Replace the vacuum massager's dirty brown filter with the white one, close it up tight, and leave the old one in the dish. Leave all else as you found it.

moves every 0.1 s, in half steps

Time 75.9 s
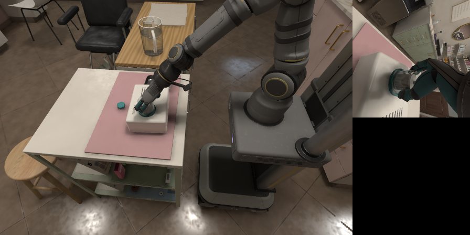C554 R471623356465589528436499423050t512507605i520570606m505569606e564532367

hold
hold
R500500500
R500494500501500502500
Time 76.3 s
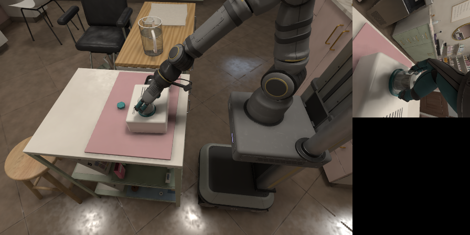C554 R471623356465589528436499423050t512507605i520570606m504569606e564532367

hold
hold
R501500502
R501504502
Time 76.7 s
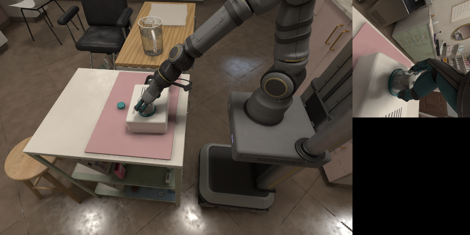C554 R471623356464589528436499423050t513507605i520570606m505569606e565532367

R500508500
R500512500
hold
hold
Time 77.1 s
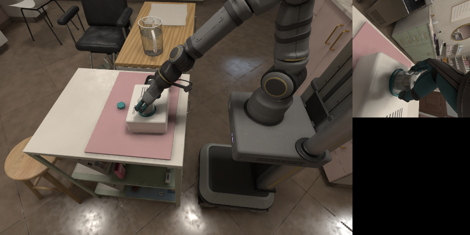C554 R471623356464589528436498423050t511507604i520569605m504569605e564532367

hold
hold
Rt502511500i500494500m500494499
R499508503500498500500t501500500i500500501m500499500
R499506503t500499500i500501500m500501500
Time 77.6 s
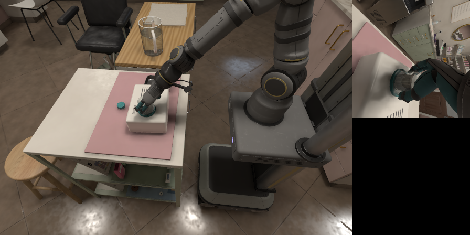C554 R471624356463589528436498423053t511505604i520571606m504570606e564533368

R497498503500500500500t500499500i500501500m500501500
R498476501t500499500i500502500m500502500
R498452501t500498500i500503500m500503500
R492420503499500498500t501492500i500508500m501509500
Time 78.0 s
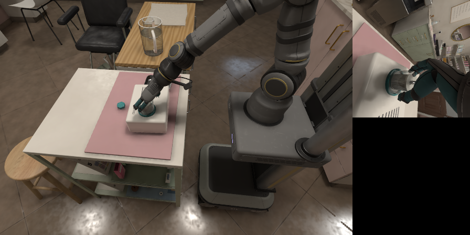C554 R471619356463589528436498423058t511503604i520574606m504573606e566532366

R484406510496500495500t501493500i500508500m501509500
R453430529488498485500
R421474553482498474500t501499500i500502499
R399522569478498467500
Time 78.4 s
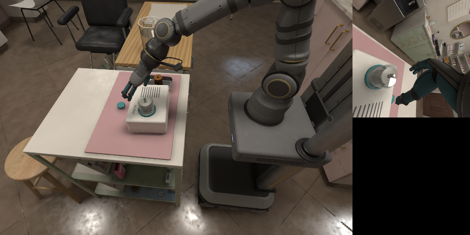C554 R462609361472594521437499422071t512497604i520580606m505581606e564532366

R394550573475498466500
R397564568476498468500
R400570565477498472500
R410582557481498475500
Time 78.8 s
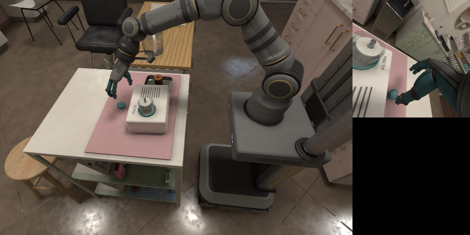C554 R445620372491599507438500421071t512497604i520581605m505581606e540549378

R426590547484500478500
R452586532489500487500
R472572518494500494500
R488546508
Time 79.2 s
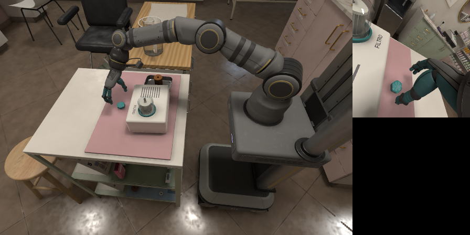C554 R438634378500600500439501421071t512497604i520581605m505581606e526572381

R495526504
R498510501
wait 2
R500500500
hold
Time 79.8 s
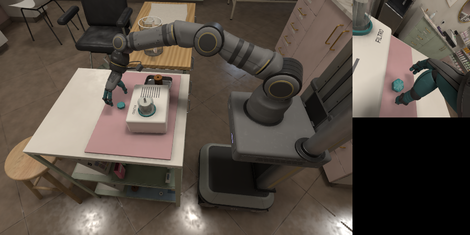C554 R437637378500600500439500421071t512497604i520581605m505581606e525575382

hold
hold
R500514500t500506500i500493500m500495500
R500532500t500511500i500488500m500489500
R502548499t500512500i500493500m500489500
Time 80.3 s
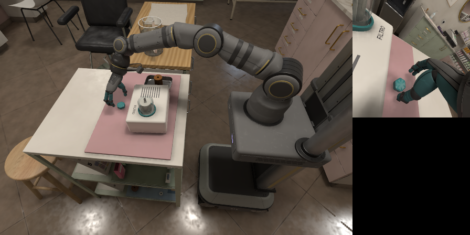C554 R437640378500600500439500421056t512505605i520572605m505574606e525576382

R502552499t500504500i500494500m501495500
R500544500t500504500m501496500
R500532500t500504500i500497500m500497499
Rt500501500i500499500m500498500
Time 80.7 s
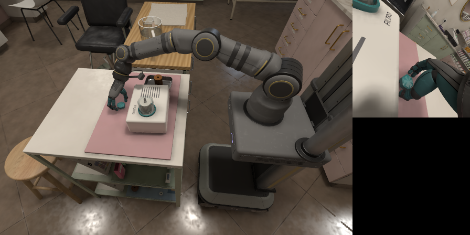C554 R437647378500600500439500421045t513510605i520568605m505568605e524579382

R500506500t500504500i500497500m500497500
Rt501500500i500500501m500500501
R500500500t500499500i500501500m500501500
Rt500499500i500501500m500501500
Rt500503500i500497500m500496500
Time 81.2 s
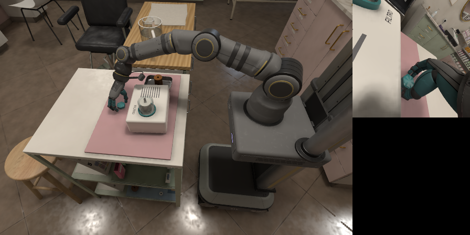C554 R437648378500600500439500421045t513511605i520568605m506568606e524580382

Rt500509500i500491500m500490500
Rt500512500i500488500m500488500
Rt500504499i500498499m500497499
Rt501516496i499493498m500492497
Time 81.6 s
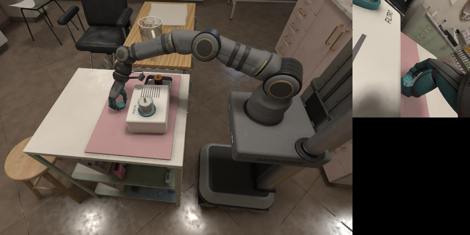C554 R437648378500600500439500421030t513518605i520560605m506560606e524580382

Rt503530489i498487496m499486494
R500496500t504537484i498482495m499481492
R502476499i498482494
R504452499500496500500t504535484i498480494m500480492
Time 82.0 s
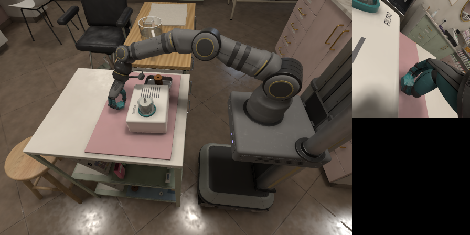C554 R437646377500600500439500421026t513521604i520559605m505559605e524579382

R514418493500486500500m500480491
R526396484500472500500
R546386473500452500500
R561392464499434498500
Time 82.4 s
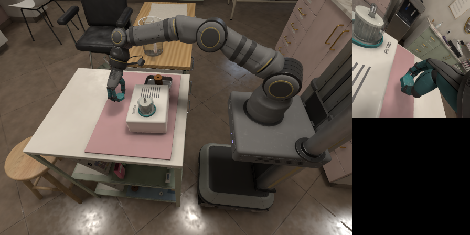C554 R441631375499600500451500413026t513520604i522558605m507559605e527571382

R573404455499420498500t504534484i496483494m497482492
R578414451499414498500
R580420451499412498500t504533486i497483495m498482493
R582426450499410498500t504534485i497482494m500482492
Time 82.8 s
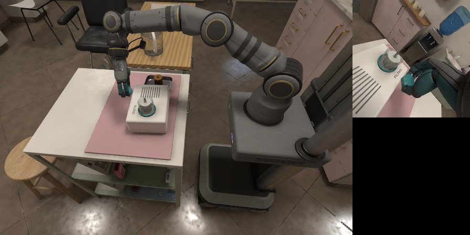C554 R454615367499600500498500400025t513521604i520559605m504559605e528565379

R582432450499410498500t505535484i497481494m501481492
R579444453499414498500
R564468460499430498500
R549496470499448498500
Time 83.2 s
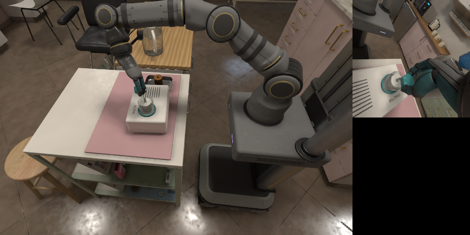C554 R468605358499600500550500413026t514521604i520559605m506559605e530560375

R528512484499468498500
R514514493t503534485
R504510499
hold
